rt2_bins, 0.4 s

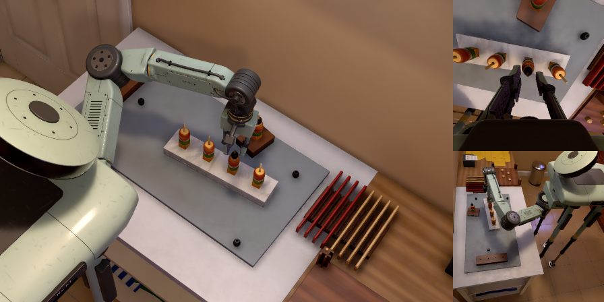R 615 -146 160, 0 0 -100, 28 -96 0, 29. Base. Camera -278 -679 1649, 48 30 -82, 60 -80 6

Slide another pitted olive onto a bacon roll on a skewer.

0 156 94 123 129 127 128 183 128 128 128
